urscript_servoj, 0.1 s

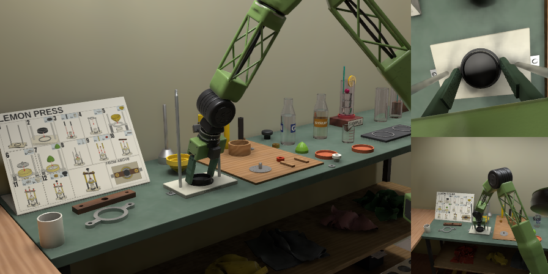R joints 17 34 116 -41 19 77, 773 -276 29, 19 -28 -94, -83 -56 0, 77. Torso joints 560. Base. Camera 927 1160 536, -12 -96 -25, -99 13 -3
servoj([0.3019, 0.6020, 2.0171, -0.7227, 0.3267, 1.3399])
rq_move(65)
set_torso([0.560])
set_base([0.000, 0.000, 0.0000])

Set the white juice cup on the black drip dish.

servoj([0.3018, 0.5927, 2.0143, -0.7014, 0.3355, 1.3176])
rq_move(49)
